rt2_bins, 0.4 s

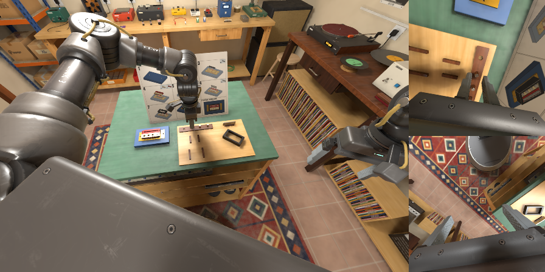R 390 -238 236, 0 0 -100, 0 100 0, 110. L 535 248 49, 0 0 -100, 87 49 0, 24. Base. Head 21 54. Camera 118 26 596, 55 21 -81, 35 -94 0

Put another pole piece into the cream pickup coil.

0 128 128 128 128 128 128 0 128 128 119 128 128 128 200 128 128 128 128 128
